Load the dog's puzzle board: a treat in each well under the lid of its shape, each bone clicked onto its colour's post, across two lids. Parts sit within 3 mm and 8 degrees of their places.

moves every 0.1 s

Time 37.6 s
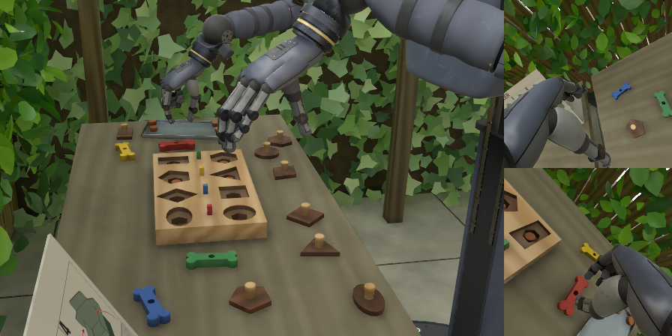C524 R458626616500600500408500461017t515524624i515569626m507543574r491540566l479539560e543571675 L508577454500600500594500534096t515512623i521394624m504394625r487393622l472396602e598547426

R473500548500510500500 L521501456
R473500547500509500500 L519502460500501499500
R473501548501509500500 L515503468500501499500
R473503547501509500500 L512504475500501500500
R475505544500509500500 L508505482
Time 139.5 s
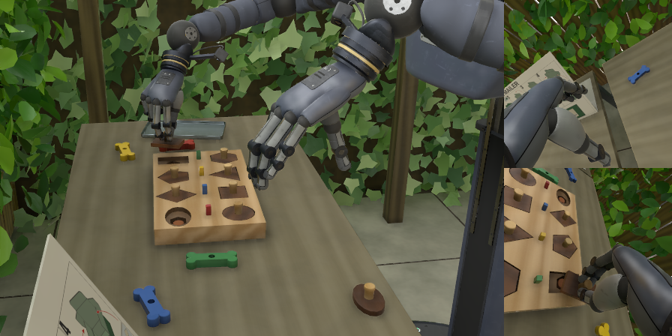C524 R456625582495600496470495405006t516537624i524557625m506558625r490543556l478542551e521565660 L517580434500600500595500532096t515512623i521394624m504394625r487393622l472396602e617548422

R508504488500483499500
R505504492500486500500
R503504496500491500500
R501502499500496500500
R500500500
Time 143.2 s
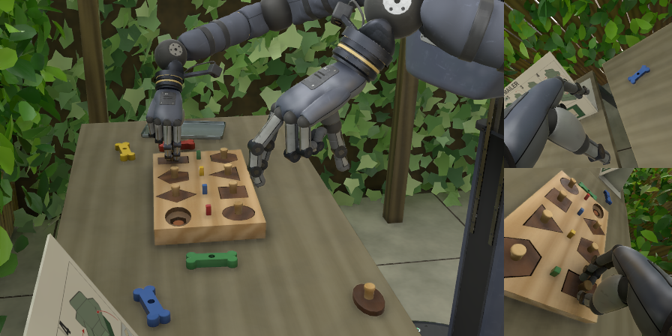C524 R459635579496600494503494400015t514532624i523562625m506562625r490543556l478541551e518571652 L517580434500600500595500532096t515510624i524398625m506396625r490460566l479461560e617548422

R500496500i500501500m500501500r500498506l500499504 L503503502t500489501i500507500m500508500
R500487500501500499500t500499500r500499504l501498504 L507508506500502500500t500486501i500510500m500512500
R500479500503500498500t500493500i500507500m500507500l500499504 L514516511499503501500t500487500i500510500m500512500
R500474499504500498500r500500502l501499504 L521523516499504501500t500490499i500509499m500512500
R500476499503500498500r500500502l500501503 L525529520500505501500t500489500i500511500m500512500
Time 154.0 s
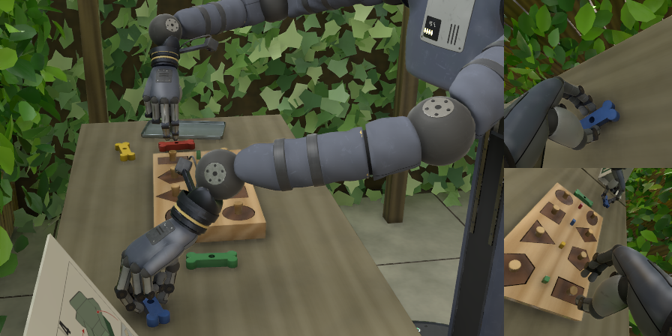C524 R459622579500600500503500400029t514525624i523569625m506569625r490541566l478539559e515565652 L464642453496600500590504544022t515472624i524435625m506435625r490460566l479461560e566576458

Lt500497500i500505500m500505500
Lt500497500i500505500m500505500
Lt500499500i500501500m500501500
Lt501492498i499503499m500503498r500500499l500500499
Lt501486496i498505498m499505497r500500497l500500497
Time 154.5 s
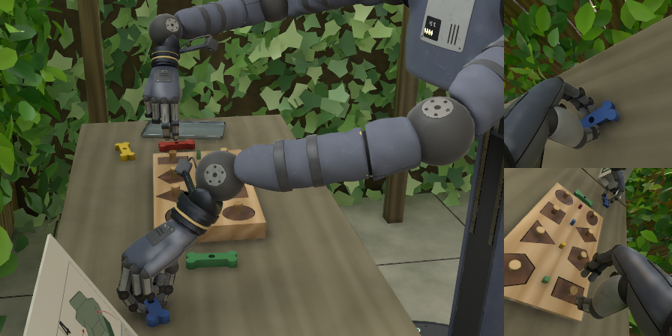C524 R459622579500600500503500400029t514525624i523569625m506569625r490541566l478539559e515565652 L464643453496600500590504544018t515472624i524438626m507438626r490460566l479461560e566576458

L500499500t502482494i498508497m499508496
L500493500500501500500t502484495r500500497
L500486501500503500500t502483495i499509497m500508497r500500497l501499497
L501480503500508500500t501484495
L502477507500514500500r500500497e507488485
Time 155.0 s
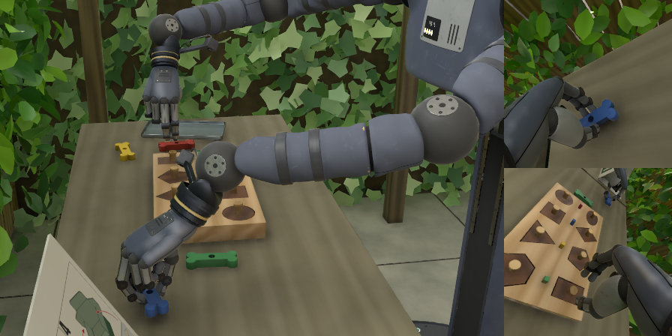C524 R459622579500600500503500400029t514525624i523569625m506569625r490541566l478539559e515565652 L464638453496600500592504538016t515470624i523438625m506439625r490460561l479460555e567575455

L503475514500517500500r500499497l500500498
L504476521500518500500
L505480528500519500500r500499497l500500498
L505484532500519500500
L506489534501518500500
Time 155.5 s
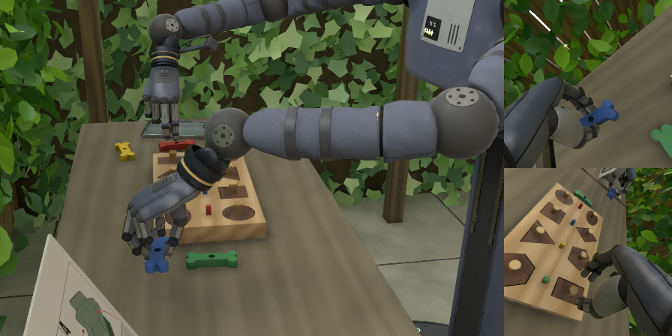C524 R459622579500600500503500400029t514525624i523569625m506569625r490541566l478539559e515565652 L466626466496600500600504505016t515470624i524439625m507438625r490459557l479460552e570570449

L506492535501518500500r500499499l500499499
L506495536500519500500
L506496536500519500500
L507498536500519499500
L507499536501518499500e494500506
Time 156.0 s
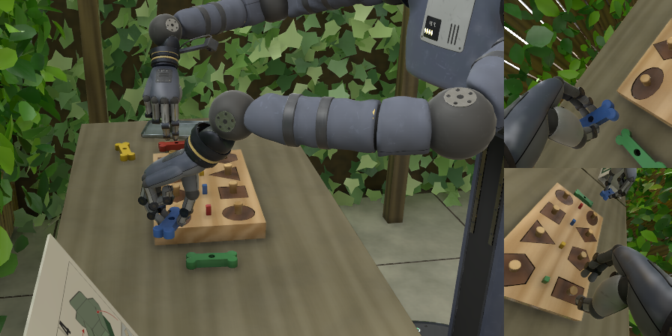C524 R459622579500600500503500400029t514525624i523569625m506569625r490541566l478539559e515565652 L470623485497600502595504470016t515470624i524439625m507438625r490458556l478459551e569571451

L506500536501518500500e493499507
L506500536500519500500
L506499536500519500500
L506499537501518500500
L506500536500518500500
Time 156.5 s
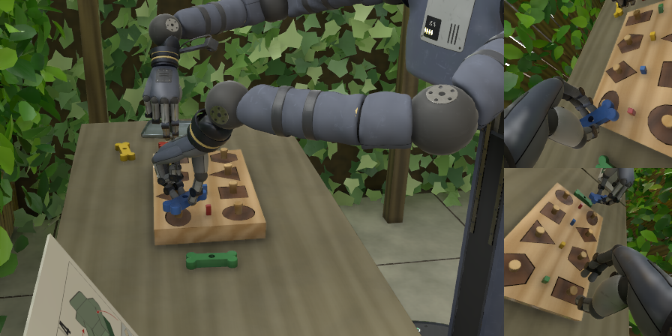C524 R459622579500600500503500400029t514525624i523569625m506569625r490541566l478539559e515565652 L473623505497600503580504440016t515470624i524439625m507438625r490458556l478459551e565572456

L506501536500519500500
L506501535501519500500
L506501534501518500500
L506501532500518500500
L506501529500518500500
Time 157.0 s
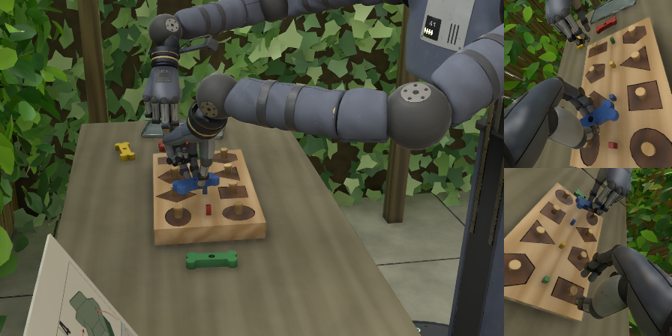C524 R459622579500600500503500400029t514525624i523569625m506569625r490541566l478539559e515565652 L477624524499600504554504416016t515470624i524439625m507438625r490458556l478459551e559573466

L505502525500518500500
L503503521500519500500
L502503517500519500500
L502503514500517500500
L502503509500513500500e490494517
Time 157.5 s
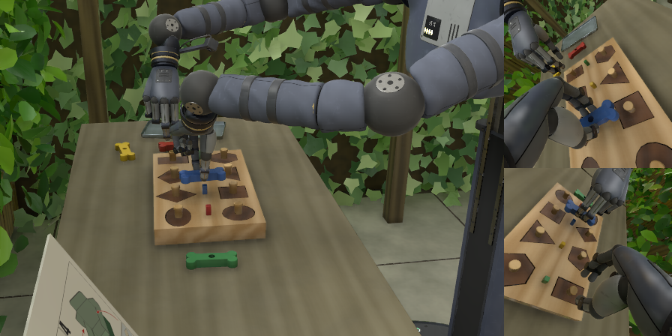C524 R459622579500600500503500400029t514525624i523569625m506569625r490541566l478539559e515565652 L478625535500600504522504403016t515470624i524439625m507438625r490458556l478459551e553573479

L502503505500509500500e493493510
L501502502
L500501500500501500500
hold
hold
